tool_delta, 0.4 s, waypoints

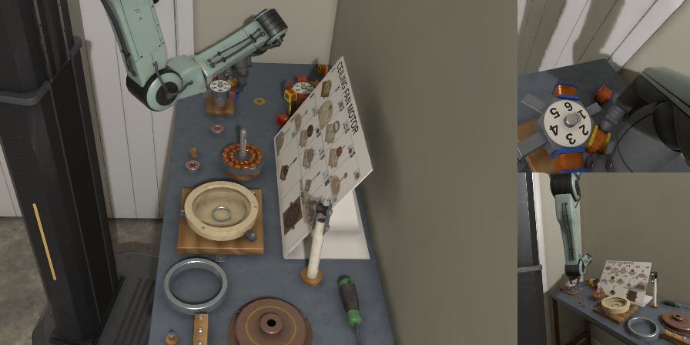R -18 947 1451, -2 100 0, -49 -1 87, 18, tips 19 31 149, 21 81 150, 8 54 76, -13 51 68. Base. Camera 1019, 3 66 75, 100 -5 0

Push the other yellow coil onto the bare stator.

R488501475500500500503t500499500i499502500m499499509r500498508
